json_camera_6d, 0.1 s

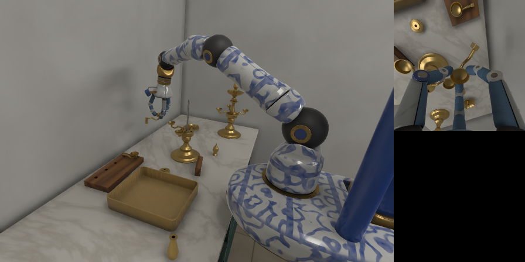R -175 -80 1037, -19 89 42, -38 -46 80, 28, tips 0 -22 146, 19 11 146, -19 11 146. Base. Camera 555, 7 -92 -39
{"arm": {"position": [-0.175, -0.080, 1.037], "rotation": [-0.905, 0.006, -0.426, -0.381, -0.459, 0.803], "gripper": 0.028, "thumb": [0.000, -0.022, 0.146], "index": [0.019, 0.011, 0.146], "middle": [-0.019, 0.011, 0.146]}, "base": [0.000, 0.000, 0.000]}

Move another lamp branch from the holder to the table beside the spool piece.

{"arm": {"position": [-0.135, -0.110, 1.069], "rotation": [-0.835, 0.092, -0.543, -0.520, -0.456, 0.722], "gripper": 0.013, "thumb": [0.000, -0.010, 0.141], "index": [0.003, 0.002, 0.138], "middle": [-0.005, 0.003, 0.139]}, "base": [0.000, 0.000, 0.000]}
